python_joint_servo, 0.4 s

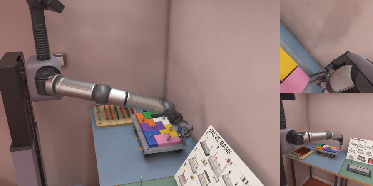R joints 92 36 56 36 -58 -36 -7, 687 -353 113, 0 -1 -100, 100 -2 0, 4, tips 13 27 104, 13 51 105, 5 37 55, -8 36 48. Torso joints 815. Base. Camera 232 -1395 873, 20 88 -42, 98 -22 1
arm.servo_j([1.602, 0.636, 0.978, 0.621, -1.010, -0.626, -0.127])
arm.gripper.move(0.004)
arm.move_thumb(0.013, 0.027, 0.104)
arm.move_index(0.013, 0.051, 0.105)
arm.move_middle(0.005, 0.037, 0.055)
arm.move_ring(-0.008, 0.036, 0.048)
torso.move(0.815)
base.move(0.000, 0.000, 0.000)

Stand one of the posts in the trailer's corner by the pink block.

arm.servo_j([1.588, 0.626, 0.986, 0.598, -0.999, -0.627, -0.142])
arm.gripper.move(0.003)
arm.move_middle(0.005, 0.037, 0.054)
